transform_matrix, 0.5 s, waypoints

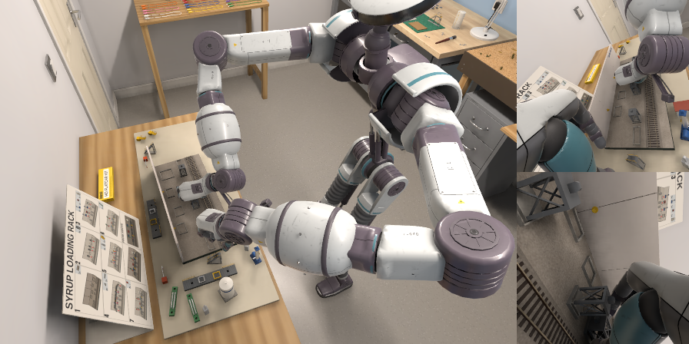R 678 -92 926, 8 -71 -71, 100 2 9, 13, tips 21 34 153, 23 80 155, 9 54 93. L 638 259 1083, 0 0 -100, -57 82 0, 18, tips 22 -31 153, 23 -85 155, 9 -54 93. Base. Camera 691 805 1958, -21 -64 -74, -95 32 -1
right matrix: 0.046 0.996 0.075 0.678 0.709 0.020 -0.705 -0.092 -0.704 0.086 -0.705 0.926; gripper: 0.013; thumb: 0.021 0.034 0.153; index: 0.023 0.080 0.155; middle: 0.009 0.054 0.093
left matrix: -0.819 -0.574 0.000 0.638 -0.574 0.819 0.003 0.259 -0.001 0.002 -1.000 1.083; gripper: 0.018; thumb: 0.022 -0.031 0.153; index: 0.023 -0.085 0.155; middle: 0.009 -0.054 0.093
base: 0.000 0.000 0.000

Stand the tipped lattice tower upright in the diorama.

right matrix: 0.046 0.996 0.075 0.678 0.709 0.021 -0.705 -0.092 -0.704 0.086 -0.705 0.932; gripper: 0.007; thumb: 0.021 0.037 0.153; index: 0.024 0.073 0.154; middle: 0.009 0.054 0.092
left matrix: -0.818 -0.575 0.003 0.638 -0.575 0.818 0.001 0.258 -0.003 -0.001 -1.000 1.083; gripper: 0.019; middle: 0.009 -0.055 0.093
